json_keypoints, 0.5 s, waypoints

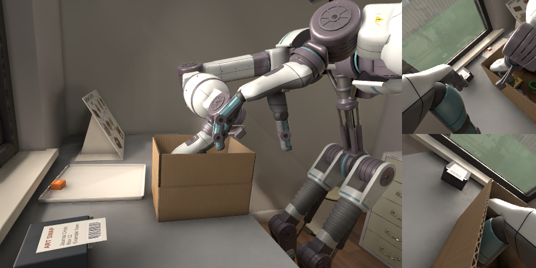R 640 116 850, -4 -1 -100, 100 -5 -4, 32, tips 22 27 153, 30 79 155, 6 81 155. L 556 291 1044, 1 -1 -100, -97 26 -1, 119, tips 21 14 152, 30 -130 154, 6 -130 155. Base. Camera 827 718 1177, -33 -91 -25, -95 32 7
{"right": {"points": [645.1, 116.4, 970.1, 614.3, 117.2, 851.2, 666.3, 114.4, 849.2], "thumb": [21.9, 27.5, 153.4], "index": [30.0, 79.0, 155.3], "middle": [5.6, 80.9, 154.6]}, "left": {"points": [554.9, 292.5, 1164.1, 488.6, 309.4, 1043.5, 622.9, 273.5, 1044.8], "thumb": [21.5, 13.7, 151.9], "index": [30.2, -129.6, 153.6], "middle": [5.7, -130.4, 154.6]}, "base": [0.0, 0.0, 0.000]}

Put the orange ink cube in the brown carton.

{"right": {"points": [639.0, 112.0, 1117.5, 592.2, 111.6, 999.3, 676.2, 109.3, 995.9], "thumb": [21.7, 15.7, 153.4], "index": [30.0, 99.0, 154.3], "middle": [5.6, 98.8, 154.6]}, "left": {"points": [554.8, 292.6, 1164.2, 488.6, 309.5, 1043.6, 622.9, 273.6, 1044.9], "thumb": [21.4, 13.8, 151.9], "index": [30.1, -129.6, 153.8], "middle": [5.7, -130.9, 154.7]}, "base": [0.0, -0.1, 0.000]}
